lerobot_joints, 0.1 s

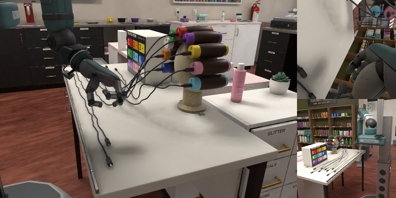R joints 51 58 120 -52 -60, 377 -431 108, -11 -70 -70, 99 -13 -2, 13, tips 18 27 106, 18 67 108, 6 44 74. Torso joints 787. Camera 254 -1036 370, 34 87 -36, 93 -36 2
{"j1.pos": 51.3, "j2.pos": 57.7, "j3.pos": 119.7, "j4.pos": -52.4, "j5.pos": -60.3, "grip.pos": 14, "thumb_x.pos": 17.8, "thumb_y.pos": 26.9, "thumb_z.pos": 106.1, "index_x.pos": 17.6, "index_y.pos": 67.0, "index_z.pos": 107.8, "middle_x.pos": 6.0, "middle_y.pos": 43.8, "middle_z.pos": 74.5, "t1.pos": 786.6}

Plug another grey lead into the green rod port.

{"j1.pos": 52.6, "j2.pos": 66.2, "j3.pos": 114.4, "j4.pos": -57.3, "j5.pos": -57.3, "grip.pos": 14, "thumb_x.pos": 17.8, "thumb_y.pos": 26.7, "thumb_z.pos": 106.1, "index_x.pos": 17.6, "index_y.pos": 67.0, "index_z.pos": 107.8, "middle_x.pos": 6.0, "middle_y.pos": 43.8, "middle_z.pos": 74.9, "t1.pos": 786.7}
